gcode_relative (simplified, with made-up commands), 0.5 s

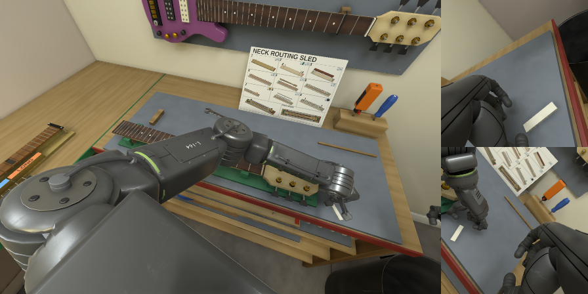R 461 -319 184, 0 0 -100, 88 47 0, 14, tips 14 21 90, 14 58 92, 6 37 62, -8 34 55, -18 33 50. L 508 -171 35, 0 0 -100, -70 72 0, 26, tips 13 -13 90, 13 -65 91, 6 -37 63, -8 -34 56, -17 -33 50. Base. Head 33 52. Camera 117 39 617, 51 34 -79, 55 -84 0

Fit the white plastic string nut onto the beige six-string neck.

T1 G91 G1 X0.0 Y0.0 Z0.0 A0.0 B0.0 C0.0 S13.9
T2 G91 G1 X-2.5 Y-1.6 Z-24.6 A0.0 B0.0 C0.0 S16.6
T2 M100 (thumb) 1.1 -4.2 0.0
T2 M100 (index) 1.1 9.2 0.1
